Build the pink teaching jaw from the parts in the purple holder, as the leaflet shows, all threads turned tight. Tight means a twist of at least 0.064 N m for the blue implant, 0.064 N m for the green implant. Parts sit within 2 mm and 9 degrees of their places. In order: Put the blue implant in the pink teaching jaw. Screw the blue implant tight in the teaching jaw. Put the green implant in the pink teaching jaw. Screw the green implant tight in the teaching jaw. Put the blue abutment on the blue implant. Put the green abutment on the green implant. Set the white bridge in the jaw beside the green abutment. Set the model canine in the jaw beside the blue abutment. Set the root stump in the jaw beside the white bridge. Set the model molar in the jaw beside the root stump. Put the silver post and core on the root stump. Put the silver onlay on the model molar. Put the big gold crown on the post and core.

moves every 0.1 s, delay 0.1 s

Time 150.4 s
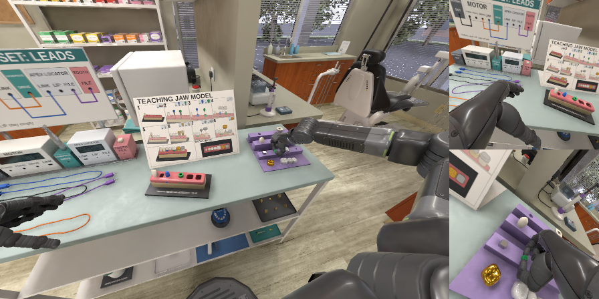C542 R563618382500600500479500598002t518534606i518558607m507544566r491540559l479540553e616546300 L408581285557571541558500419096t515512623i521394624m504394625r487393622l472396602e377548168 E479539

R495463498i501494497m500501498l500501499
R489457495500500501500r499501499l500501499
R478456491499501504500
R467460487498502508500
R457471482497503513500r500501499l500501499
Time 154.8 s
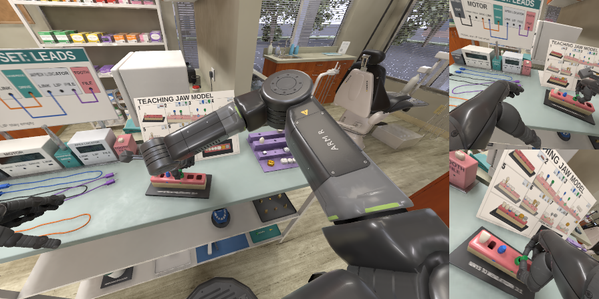C542 R462605338501600503504497600003t517534606i518557607m507545563r490543556l478542551e534530327 L408581285557571541558500419096t515512623i521394624m504394625r487393622l472396602e378548168 E479539

R502505500
R501505500
R501505500
hold
hold
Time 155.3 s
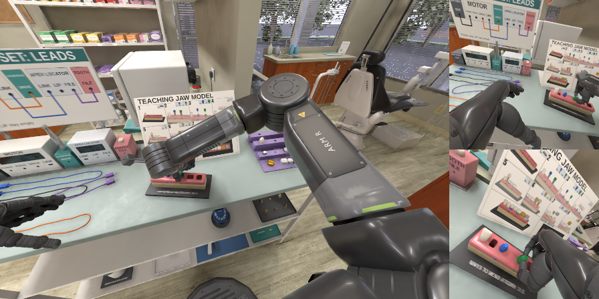C542 R462608338501600503505497600003t517534606i518557607m507545563r490543556l478542551e533532327 L408581285557571541558500419096t515512623i521394624m504394625r487393622l472396602e378548168 E479539

hold
Rt501502499i501497498
Rt500500499i500499500
Rt500499500i500501500
Rt500498500i500502500
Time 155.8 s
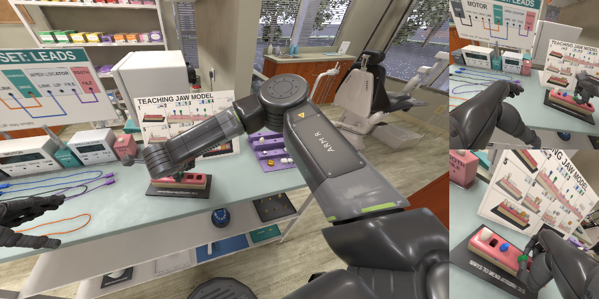C542 R462608338501600503505497600003t518533606i518558608m507545563r490543556l478542551e533532327 L408581285557571541558500419096t515512623i521394624m504394625r487393622l472396602e378548168 E479539

Rt500497501i500503500
Rt500496501i500503500
Rt499495500i499503500
Rt499495501
Rt500499500i500503500m500499503r500498502l500499502
